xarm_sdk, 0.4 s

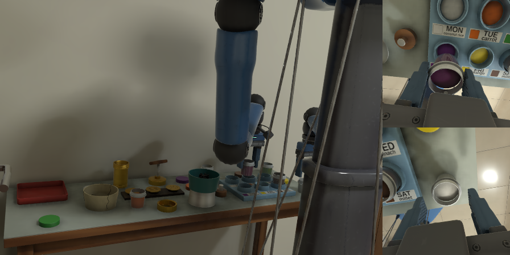R 424 -245 81, 0 0 -100, 23 -97 0, 66. L 402 13 120, 0 0 -100, 17 -99 0, 53. Base. Camera -794 512 488, 96 -22 -19, -21 -97 8
right.set_servo_cartesian([424.1, -244.8, 81.5, 179.8, -0.2, 13.5])
right.set_gripper_position(595)
left.set_servo_cartesian([402.3, 12.8, 119.5, 179.8, -0.2, 9.7])
left.set_gripper_position(475)
base.move(0.0, 0.0, 0.0)

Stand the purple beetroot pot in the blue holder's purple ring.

right.set_servo_cartesian([424.0, -244.8, 55.1, 179.8, -0.2, 13.5])
left.set_servo_cartesian([402.2, 11.8, 85.7, 180.0, 0.0, 9.7])
left.set_gripper_position(422)
base.move(0.1, 0.0, 0.0)
